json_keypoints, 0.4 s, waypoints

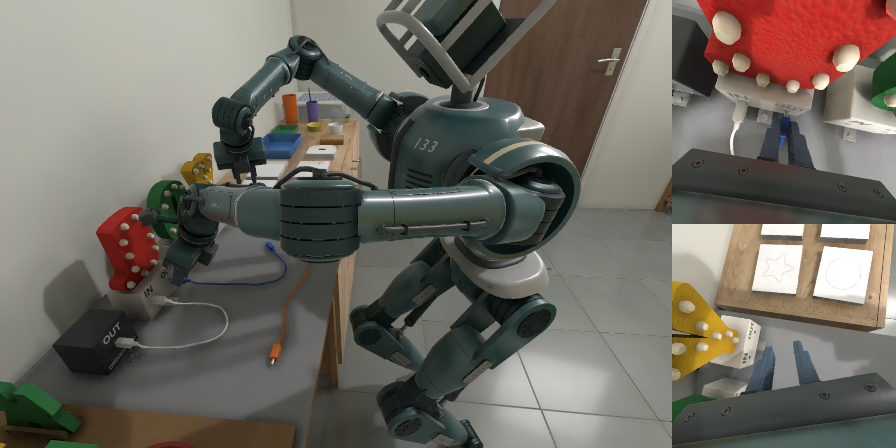R 466 -226 147, 3 -50 -87, -100 -5 0, 27. L 613 7 45, 48 -17 -86, -33 -94 1, 12. Base. Camera 390 592 481, -16 -84 -52, -98 21 -4
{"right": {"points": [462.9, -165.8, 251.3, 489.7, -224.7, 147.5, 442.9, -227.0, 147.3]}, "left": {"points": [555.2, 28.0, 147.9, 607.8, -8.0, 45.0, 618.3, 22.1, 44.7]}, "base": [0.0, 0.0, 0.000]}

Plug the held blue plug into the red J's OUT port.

{"right": {"points": [462.9, -165.8, 251.2, 489.7, -224.6, 147.4, 442.9, -227.0, 147.2]}, "left": {"points": [573.4, 21.0, 147.2, 629.1, -9.4, 44.8, 635.6, 9.5, 44.7]}, "base": [-0.3, 0.1, 0.000]}
